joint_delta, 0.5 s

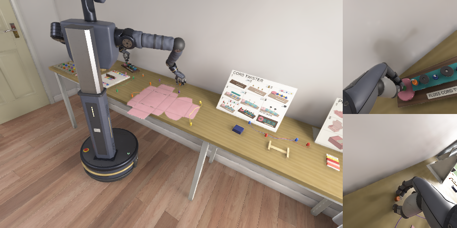R joints 18 90 -60 103 41 -68 131, 320 -612 15, 1 0 -100, -6 -100 0, 28, tips 15 26 125, 24 68 125, 6 68 125, -10 40 66, -21 39 60. L joints 58 6 -65 60 43 -55 16, 655 -44 59, 0 0 -100, -83 55 0, 0, tips 11 -45 123, 18 -49 125, 3 -51 124, -10 -43 56, -22 -42 51. Torso joints 729. Base. Camera -1142 -526 723, 81 -2 -59, 3 -100 8

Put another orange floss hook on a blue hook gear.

R501499501499500499499501t500500500i499501500m500500500r500500500l500500500 L505504505508502489500500t507476488i502513494m502510495r500500500l501500501 B500500500
